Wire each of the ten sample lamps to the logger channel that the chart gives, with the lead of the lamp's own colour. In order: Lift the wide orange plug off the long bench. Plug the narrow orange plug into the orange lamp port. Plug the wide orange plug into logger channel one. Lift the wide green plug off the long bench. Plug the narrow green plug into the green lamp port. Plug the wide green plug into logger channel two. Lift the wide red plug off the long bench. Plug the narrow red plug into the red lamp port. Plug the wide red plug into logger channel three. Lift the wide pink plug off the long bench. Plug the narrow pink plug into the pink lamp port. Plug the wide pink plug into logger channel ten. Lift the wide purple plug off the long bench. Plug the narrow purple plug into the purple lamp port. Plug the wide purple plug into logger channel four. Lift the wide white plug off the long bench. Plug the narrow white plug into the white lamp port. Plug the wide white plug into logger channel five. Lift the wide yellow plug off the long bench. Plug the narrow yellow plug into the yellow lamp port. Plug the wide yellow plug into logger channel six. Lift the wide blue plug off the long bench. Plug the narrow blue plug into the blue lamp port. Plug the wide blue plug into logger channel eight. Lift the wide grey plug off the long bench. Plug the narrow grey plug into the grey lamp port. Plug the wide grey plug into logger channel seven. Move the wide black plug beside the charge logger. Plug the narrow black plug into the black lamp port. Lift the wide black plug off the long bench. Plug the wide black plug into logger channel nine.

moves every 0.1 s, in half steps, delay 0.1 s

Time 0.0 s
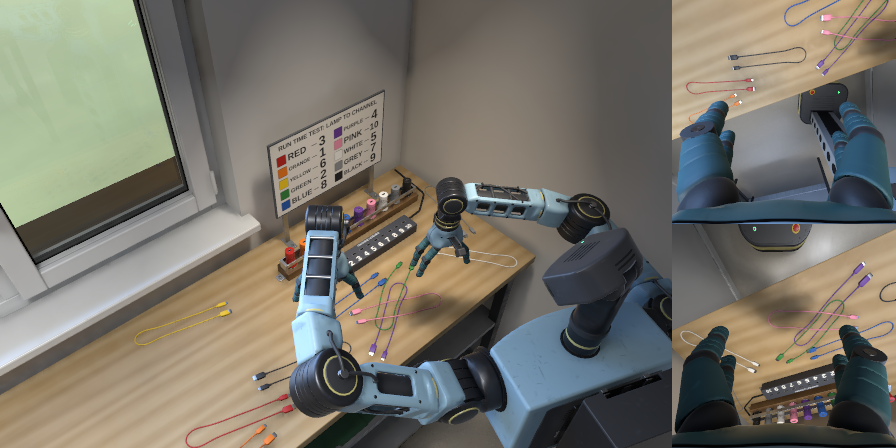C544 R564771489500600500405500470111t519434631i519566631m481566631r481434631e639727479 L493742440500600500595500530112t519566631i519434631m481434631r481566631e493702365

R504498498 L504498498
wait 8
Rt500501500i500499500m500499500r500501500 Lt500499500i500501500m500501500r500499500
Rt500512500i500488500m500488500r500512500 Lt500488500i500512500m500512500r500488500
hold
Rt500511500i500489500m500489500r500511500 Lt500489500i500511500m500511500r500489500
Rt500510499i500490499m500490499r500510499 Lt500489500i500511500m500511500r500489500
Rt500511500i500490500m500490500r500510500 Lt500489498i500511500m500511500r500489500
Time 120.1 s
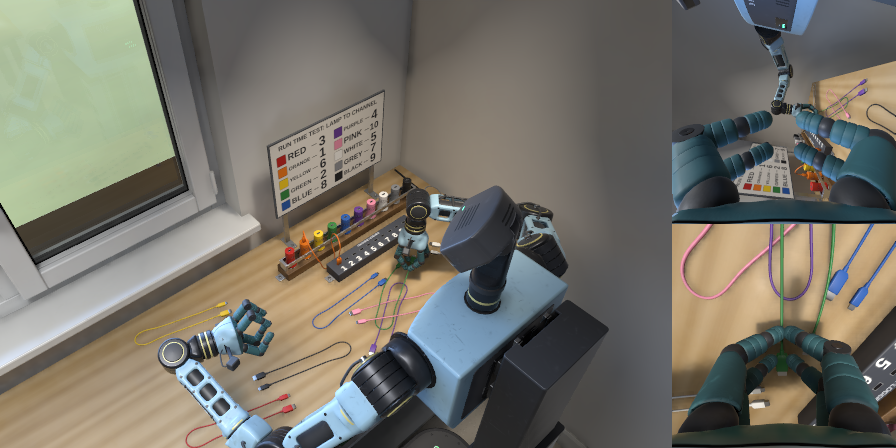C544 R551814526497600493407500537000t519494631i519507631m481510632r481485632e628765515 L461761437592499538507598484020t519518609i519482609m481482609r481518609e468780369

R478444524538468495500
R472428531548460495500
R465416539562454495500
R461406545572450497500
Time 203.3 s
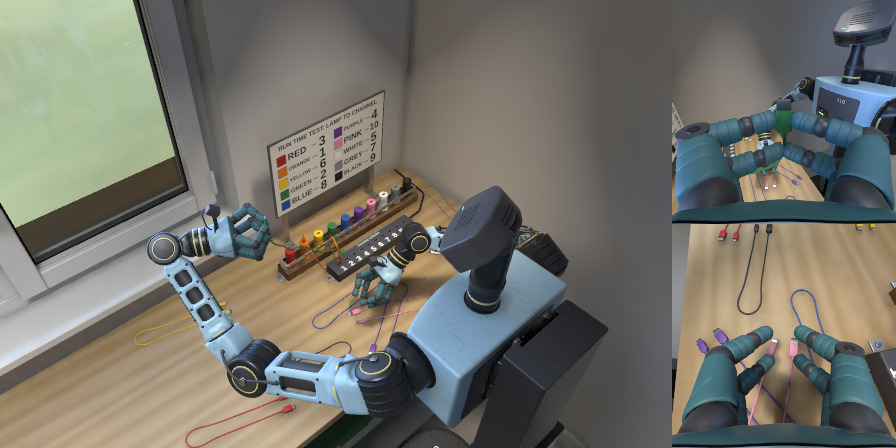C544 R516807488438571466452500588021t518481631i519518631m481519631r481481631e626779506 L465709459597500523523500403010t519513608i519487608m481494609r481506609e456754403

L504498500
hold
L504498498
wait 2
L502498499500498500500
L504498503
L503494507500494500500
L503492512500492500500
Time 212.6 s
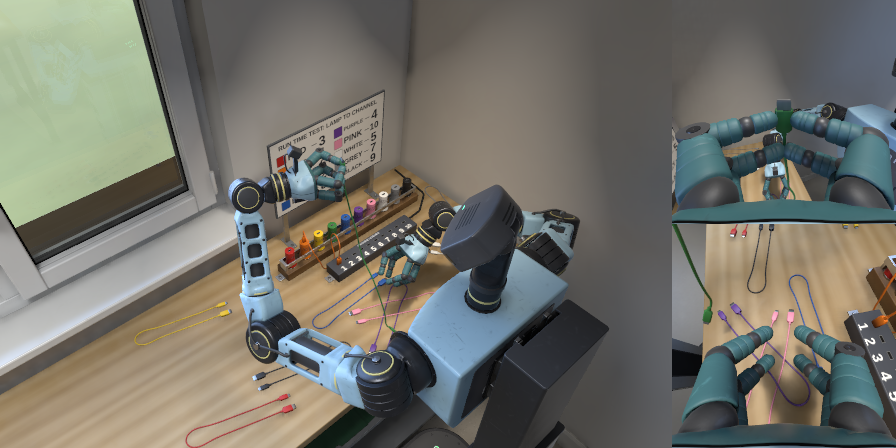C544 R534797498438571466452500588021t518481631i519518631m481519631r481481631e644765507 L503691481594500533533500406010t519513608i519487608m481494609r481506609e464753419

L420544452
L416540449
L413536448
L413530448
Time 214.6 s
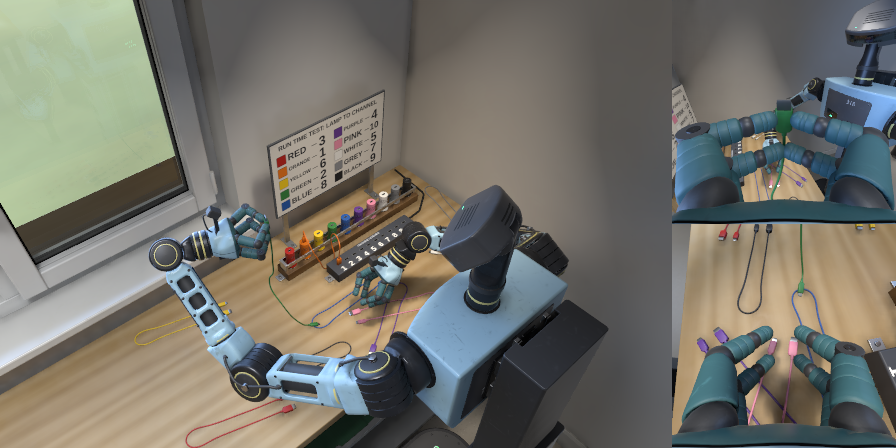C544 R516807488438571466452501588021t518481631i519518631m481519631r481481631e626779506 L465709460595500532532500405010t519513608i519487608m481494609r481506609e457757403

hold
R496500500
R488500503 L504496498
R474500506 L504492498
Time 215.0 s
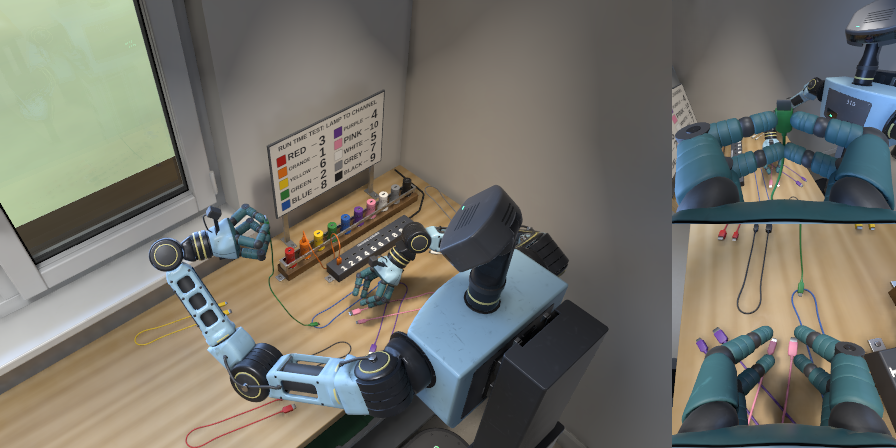C544 R516807488438571466452500588021t518481631i519518631m481519631r481481631e626779506 L465709460595500532532500405010t519513608i519487608m481494609r481506609e457757403

R460498510501498502500 L504488498
R451500512 L502486499
R448498511501498502500 L502484499
R458500509 L502484499
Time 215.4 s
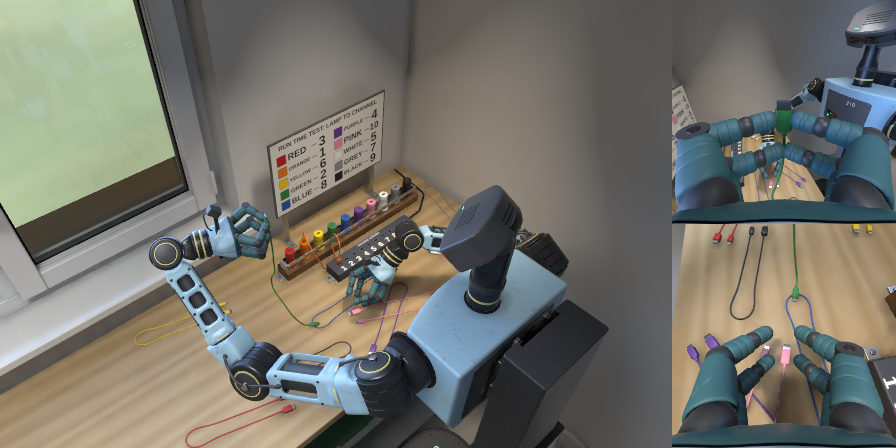C544 R510807490438570466452500587021t518481631i519518631m481519631r481481631e620780506 L465708460595500532532500405010t519513608i519487608m481494609r481506609e457757403

R470500507 L504486498
R484500503 L504488498
hold
R498498501500500500500 L504494498
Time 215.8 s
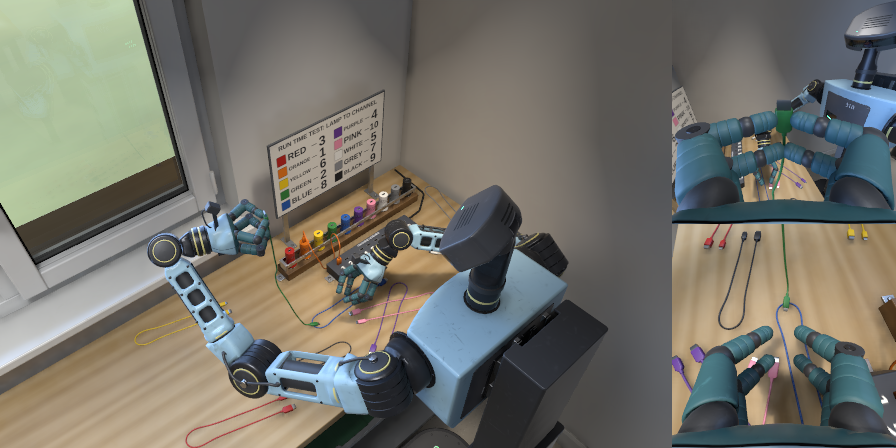C544 R504808491438570465451500587021t518481631i519518631m481519631r481481631e614781506 L465706460595500532532500405010t519513608i519487608m481494609r481506609e457755404

hold
hold
hold
hold
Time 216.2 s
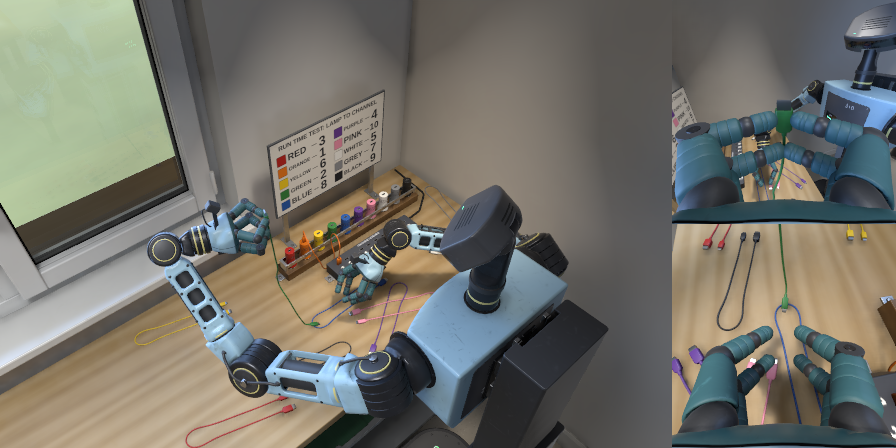C544 R504808492438570465451500587021t518481631i519518631m481519631r481481631e614781506 L465705460595500532532500405010t519513608i519487608m481494609r481506609e456755404

R495500494505500496500
R482502486506504490500
R462502476514508482500
R444504465518512474500
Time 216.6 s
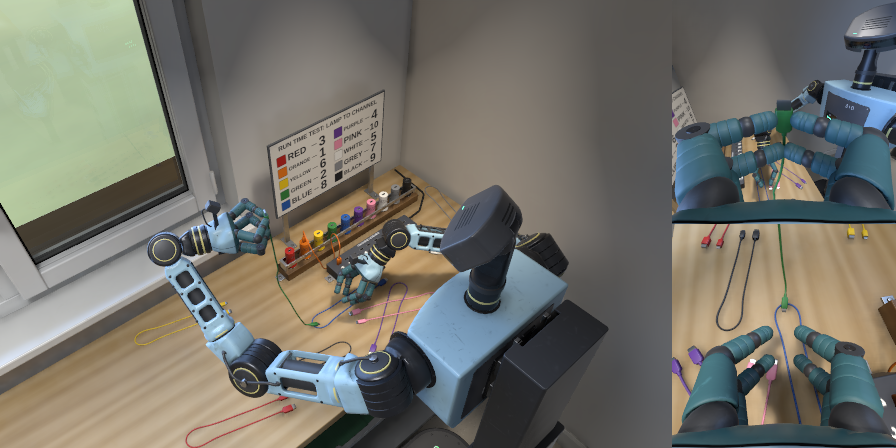C544 R503808491439572466451500587021t518481631i519518631m481519631r481481631e612781507 L465705460595500532532500405010t519513608i519487608m481494609r481506609e456755404

R428506456524514467500
R420508452527514463500
R416508449530516459500e343462472
R416508449530516459500
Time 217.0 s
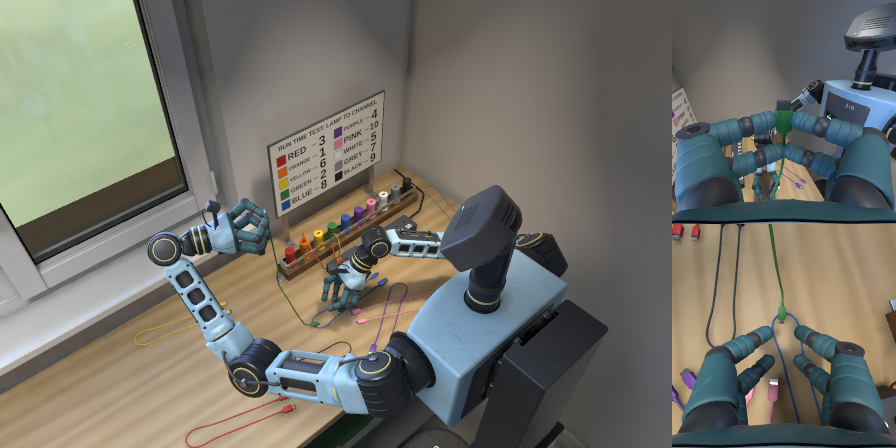C544 R493809486450584478457498590021t518481631i519518631m481519631r481481631e595779506 L465705460595500532532500405010t519513608i519487608m481494609r481506609e456755404

R420510452530516461500
R426514455528514465500
R442522466523510474500
R458530476516508482500
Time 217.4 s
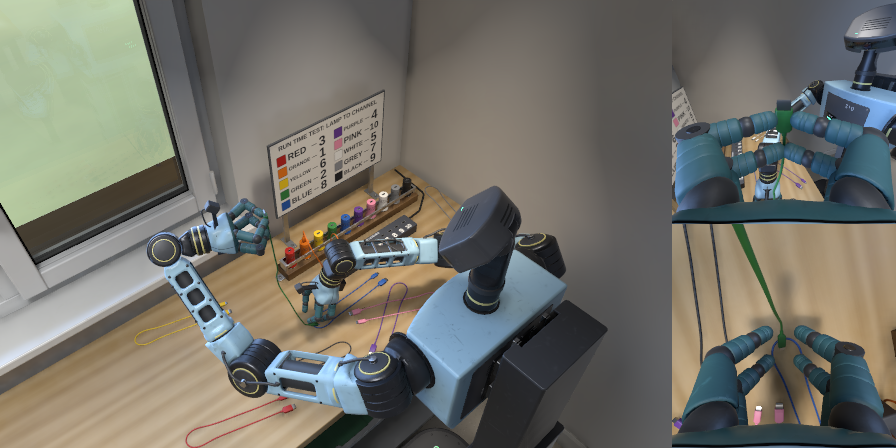C544 R480812479469595494463494593021t518481631i519518631m481519631r481481631e571772498 L465705459595500532532500405010t519513608i519487608m481494609r481506609e456755404

R476534487
R487532495
R496526500
R497518499
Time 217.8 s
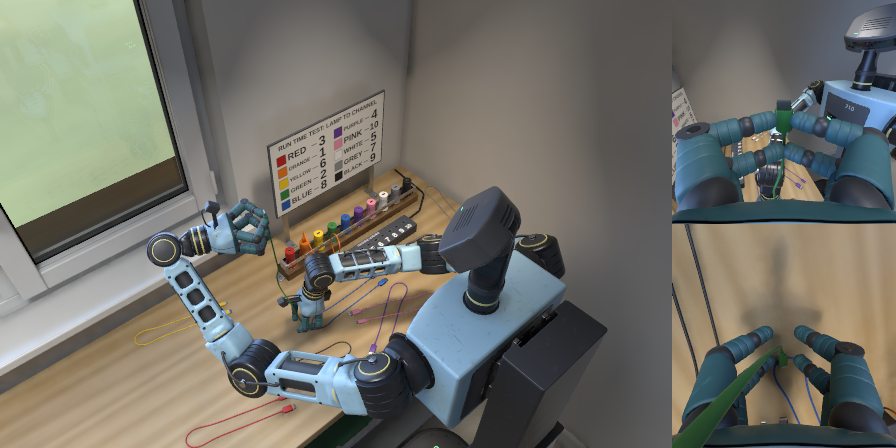C544 R474817476477597502466491593021t518481631i519518631m481519631r481481631e562769491 L465705459595500532532500405010t519513608i519487608m481494609r481506609e456755404

R500510500
hold
hold
hold
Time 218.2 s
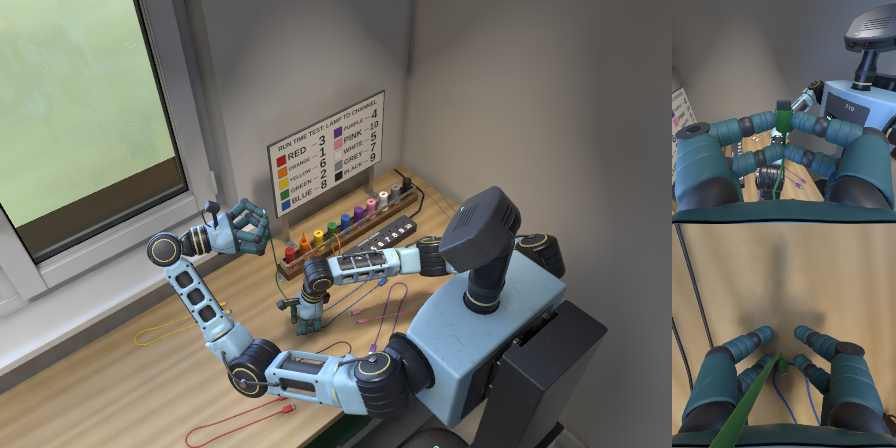C544 R473819476477597502466490593021t518481631i519518631m481519631r481481631e561769490 L465705459595500532532500405010t519513608i519487608m481494609r481506609e456755404

hold
hold
R502498499492494497500
R500498500483488492500
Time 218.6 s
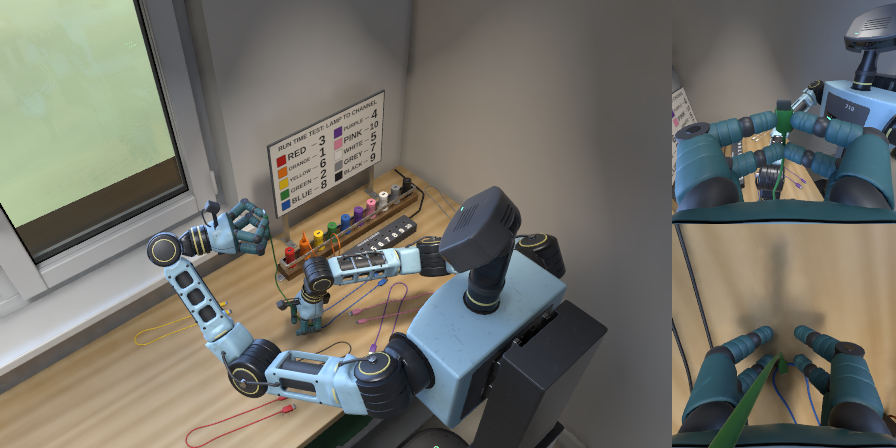C544 R473819476477597502466490593021t518481631i519518631m481519631r481481631e561769490 L465705459595500532532500405010t519513608i519487608m481494609r481506609e456755404

R498498501468478484500
R497500499458470478500
R496500497456470477500
R498498496465474481500t500505500i500495500m500495500r500505500
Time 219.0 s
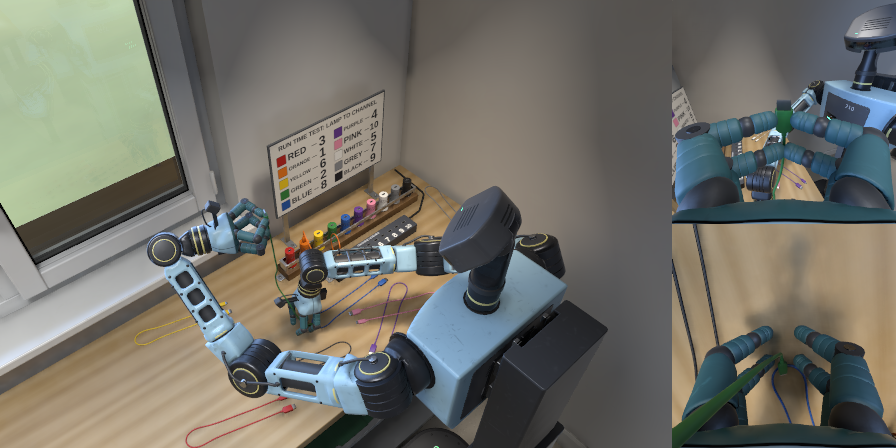C544 R473820476485598487457505590021t518481631i519518631m481519631r481481631e558766488 L465705459595500532532500405010t519513608i519487608m481494609r481506609e456755404

R502498495477484489500
Rt500505500i500495500m500495500r500505500
Rt500505500i500495500m500495500r500505500
Rt500505500i500495500m500495500r500505500 L504498500
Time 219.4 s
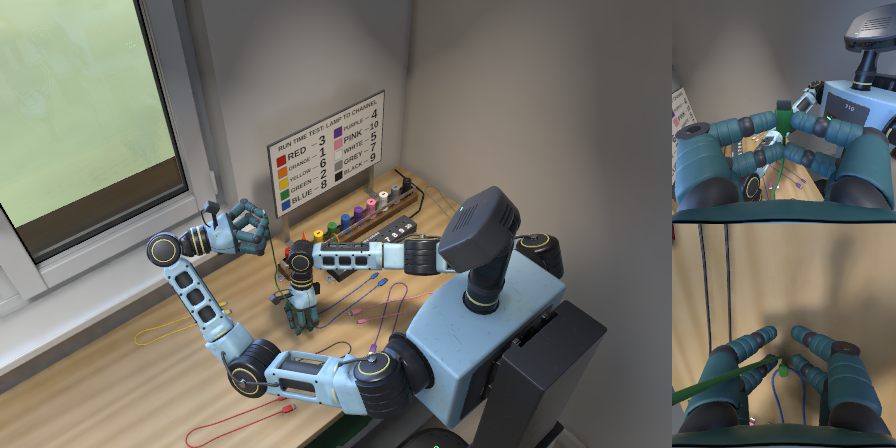C544 R472820475495595470448523582012t518486631i519514631m481515631r481485631e551759482 L464705459595500532532500405010t519513608i519487608m481494609r481506609e456755404

Rt500505500i500495500m500495500r500505500
Rt500505500i500495500m500495500r500505500
Rt500505500i500495500m500495500r500505500
Rt500503500i500497500m500499500r500501500
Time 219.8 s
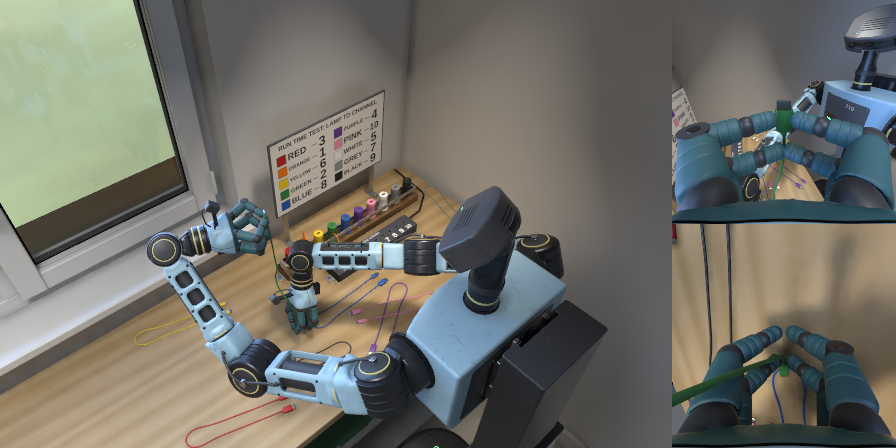C544 R473820475495595470448524582001t518491631i519509631m481510631r481490631e551759481 L465705459595500532532500405010t519513608i519487608m481494609r481506609e456755404

Rt500504498i500494497m500493497r500507497
Rt500508496i500488494m500487494r500513494
Rt500510495i500484492m500483492r500517492
Rm500483492r500517492
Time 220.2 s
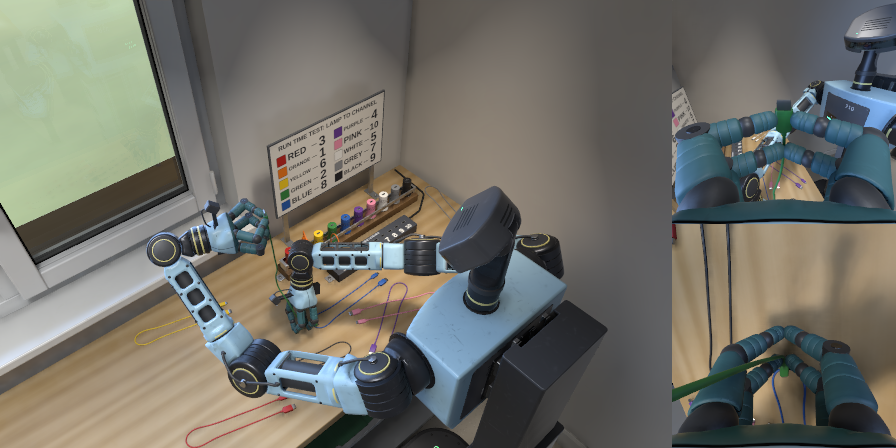C544 R473820475495595470448524582000t518494631i519506631m481508631r481492631e551759482 L465705459595500532532500405010t519513608i519487608m481494609r481506609e456755404

hold
Rt500508497i500488495m500486494r500514494
Rt500504498i500493497m500491496r500509496
hold
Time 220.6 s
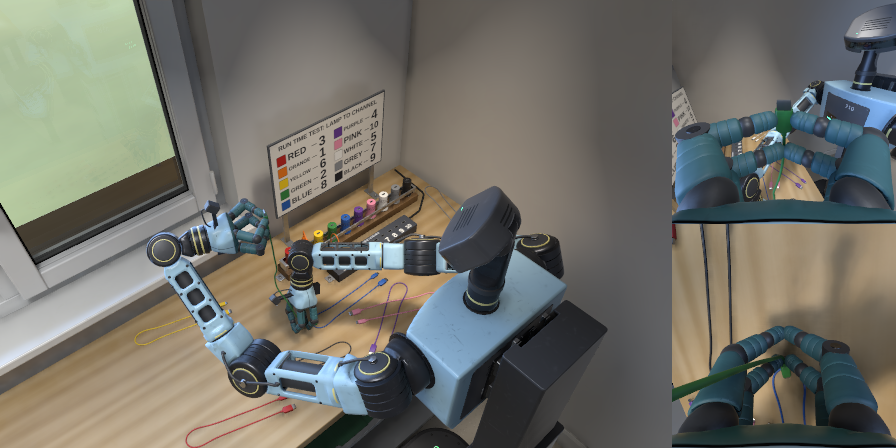C544 R473820475495595470448524582000t518495630i519506631m481508631r481492631e551759482 L465705459595500532532500405010t519513608i519487608m481494609r481506609e456755404

R506496499
hold
hold
R506498499
